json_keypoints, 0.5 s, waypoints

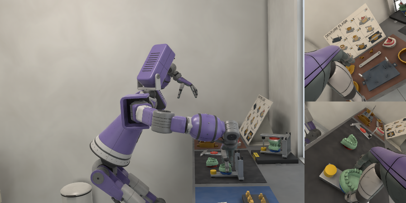R 492 -352 46, 0 1 -100, 1 100 1, 57, tips 15 12 124, 21 82 125, 4 86 125, -13 77 121. L 319 419 292, 0 0 -100, -100 0 0, 96, tips 15 12 123, 21 -106 124, 4 -106 125, -13 -107 122. Base. Camera 344 -1876 558, -11 99 -12, 99 11 -6
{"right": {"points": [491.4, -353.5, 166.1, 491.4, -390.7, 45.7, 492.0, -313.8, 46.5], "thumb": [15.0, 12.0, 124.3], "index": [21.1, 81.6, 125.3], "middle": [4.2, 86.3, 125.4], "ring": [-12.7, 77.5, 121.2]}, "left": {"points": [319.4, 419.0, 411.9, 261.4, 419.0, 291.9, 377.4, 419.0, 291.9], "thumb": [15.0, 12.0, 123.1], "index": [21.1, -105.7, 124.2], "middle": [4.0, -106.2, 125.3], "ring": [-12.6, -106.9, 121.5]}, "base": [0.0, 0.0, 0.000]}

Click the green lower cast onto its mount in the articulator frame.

{"right": {"points": [491.4, -353.4, 165.1, 491.3, -393.8, 44.7, 492.1, -310.6, 45.5], "thumb": [14.8, 8.5, 124.3], "index": [21.3, 84.6, 125.3], "middle": [4.2, 89.3, 125.3], "ring": [-12.7, 81.5, 121.2]}, "left": {"points": [319.5, 419.0, 411.8, 261.5, 419.1, 291.8, 377.5, 419.0, 291.8]}, "base": [0.0, -0.1, 0.000]}
